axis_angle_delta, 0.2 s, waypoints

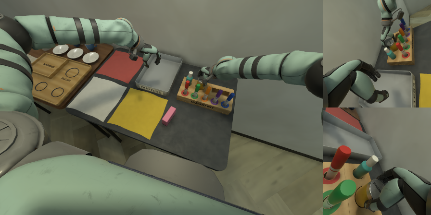R 600 -39 95, 0 1 -100, 86 52 1, 42, tips 12 11 105, 18 66 105, 3 65 105. L 536 214 202, 0 0 -100, -72 69 0, 34, tips 12 -16 104, 17 -63 105, 3 -62 105. Base. Head 17 57. Camera 86 22 638, 47 16 -87, 29 -96 -1

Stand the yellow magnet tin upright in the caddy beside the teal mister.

right position: 0.0 0.0 -2.1; rotation: 0.73 0.57 0.38 0.4; gripper: 2.8; thumb: 0.1 2.0 -0.3; index: -0.1 -1.3 -0.2; middle: 0.1 -0.7 -0.1
left position: 0.0 0.1 0.0; rotation: 0.15 0.26 -0.95 0.6; gripper: 3.5; thumb: 0.0 0.1 0.0; index: 0.0 -0.1 0.0; middle: 0.0 -0.1 0.0
base: 0.0 0.1 0.0
